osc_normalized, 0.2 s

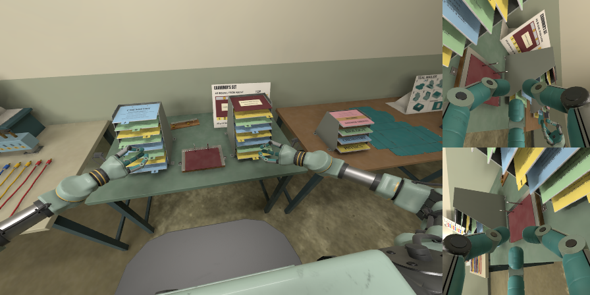R 531 -283 195, 70 61 -37, -44 -5 -90, 18, tips 0 -17 147, 15 8 147, -15 8 147. L 558 254 241, 75 -61 -24, 34 5 94, 17, tips 0 17 147, 14 -8 147, -14 -8 147. Base. Head -9 47. Camera 103 -13 719, 67 -11 -73, -16 -99 0

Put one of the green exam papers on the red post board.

[0.056, -0.029, -0.133, 0.027, -0.073, -0.173, 0.75, 0.000, 0.000, 0.000, 0.000, 0.000, 0.000, 0.000, 0.000, 0.000, 0.053, 0.058, -0.146, 0.027, -0.017, 0.162, 0.75, 0.000, 0.000, 0.000, 0.000, 0.000, 0.000, 0.000, 0.000, 0.000, 0.000, 0.000, 0.000, 0.000, 0.000]
